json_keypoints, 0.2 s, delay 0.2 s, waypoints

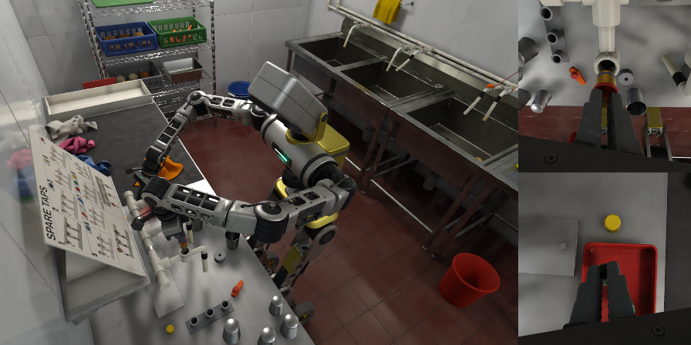R 554 -310 89, 48 13 -87, 26 -96 0, 8. L 504 81 286, -20 6 -98, -25 -97 -1, 8. Base. Camera 643 662 1095, -41 -61 -68, -86 51 7
{"right": {"points": [496.7, -326.0, 193.1, 550.7, -296.5, 89.2, 558.0, -323.3, 89.1]}, "left": {"points": [527.9, 74.2, 403.5, 500.9, 67.5, 285.9, 507.8, 94.3, 286.1]}, "base": [0.0, 0.0, 0.000]}

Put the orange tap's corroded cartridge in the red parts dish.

{"right": {"points": [496.5, -325.9, 187.4, 551.6, -300.3, 83.4, 556.8, -319.5, 83.4]}, "left": {"points": [528.7, 75.8, 391.3, 501.9, 72.2, 273.9, 506.5, 91.7, 274.0]}, "base": [-0.2, 0.0, 0.000]}
